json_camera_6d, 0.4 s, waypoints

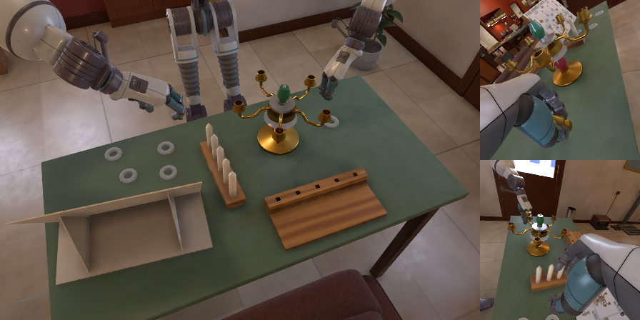R -209 -137 967, 7 32 94, 98 15 -12, 53, tips 22 21 153, 34 94 155, 9 95 155. L 319 -242 1276, 1 62 78, 58 -64 50, 12, tips 22 -39 153, 34 -72 154, 9 -70 155. Base. Camera 941, 0 -62 -79
{"right": {"position": [-0.209, -0.137, 0.967], "rotation": [0.178, -0.935, 0.308, 0.982, 0.146, -0.123], "gripper": 0.053, "thumb": [0.022, 0.021, 0.153], "index": [0.034, 0.094, 0.155], "middle": [0.009, 0.095, 0.155]}, "left": {"position": [0.319, -0.242, 1.276], "rotation": [-0.815, -0.451, 0.365, 0.580, -0.640, 0.504], "gripper": 0.012, "thumb": [0.022, -0.039, 0.153], "index": [0.034, -0.072, 0.154], "middle": [0.009, -0.070, 0.155]}, "base": [0.000, 0.000, 0.000]}

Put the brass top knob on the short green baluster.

{"right": {"position": [-0.209, -0.136, 0.967], "rotation": [0.178, -0.935, 0.307, 0.982, 0.146, -0.123], "gripper": 0.054, "thumb": [0.022, 0.020, 0.153], "index": [0.034, 0.094, 0.155], "middle": [0.009, 0.095, 0.155]}, "left": {"position": [0.324, -0.226, 1.208], "rotation": [-0.949, -0.242, 0.201, 0.315, -0.744, 0.590], "gripper": 0.000, "thumb": [0.022, -0.051, 0.150], "index": [0.032, -0.066, 0.153], "middle": [0.009, -0.061, 0.151]}, "base": [0.000, 0.000, 0.000]}
